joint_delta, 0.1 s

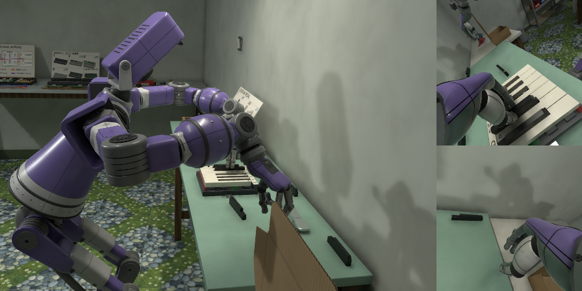R joints 150 81 -111 111 -119 85 -105, 499 -446 973, 0 -1 -100, 70 -71 0, 27, tips 15 26 125, 24 68 126, 6 68 125, -10 40 66. L joints 122 42 -94 94 118 -62 -52, 507 77 894, -1 2 -100, 9 100 2, 6, tips 15 -35 125, 23 -57 125, 7 -56 126, -10 -43 56. Torso joints 349. Base. Camera 191 -1229 1415, 19 93 -32, 98 -18 5

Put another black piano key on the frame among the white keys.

R500500500499500500500500t500501500i500500499m500500500r500500499 L474518518498523511465494t500488496i499505498m499507497r500500500
